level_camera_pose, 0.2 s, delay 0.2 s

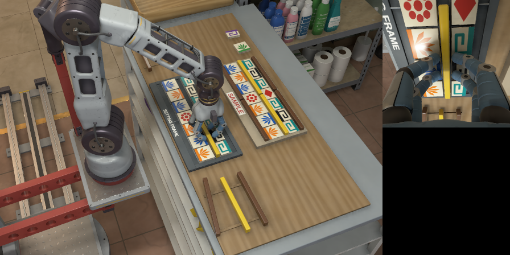R 54 1122 922, 0 100 0, 94 0 35, 19, tips 18 -18 147, 18 17 147, -18 18 147, -18 -18 147. Base. Camera 1165, 0 77 64, 100 0 0
R513781480500600500594500535019t500500500i500500500m500500500r500500500 B500500500

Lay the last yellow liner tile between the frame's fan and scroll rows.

R514778480500600500594500535019i500501500m500499500
